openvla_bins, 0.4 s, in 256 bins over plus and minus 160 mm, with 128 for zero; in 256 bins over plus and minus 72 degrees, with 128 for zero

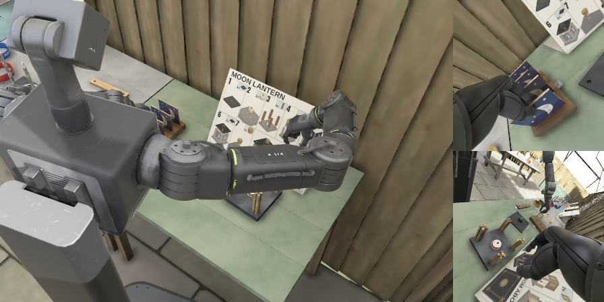R 208 -22 1286, -1 64 76, -95 -25 20, 18, tips 12 17 105, 13 61 105, 5 36 62, -8 33 55, -18 33 50. L -298 -94 1535, -1 65 76, -59 61 -53, 0, tips 13 -31 105, 17 -43 105, 3 -44 104, -11 -43 103, -24 -42 93. Base. Camera 2020, 1 -65 -76

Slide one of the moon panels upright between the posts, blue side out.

128 128 128 128 128 128 58 128 128 128 128 128 128 128 128 128 128 128 128 128 128 128 142 113 81 129 134 135 1 128 128 128 128 128 128 128 128 128 128 128 128 128 128 128 128 128 128
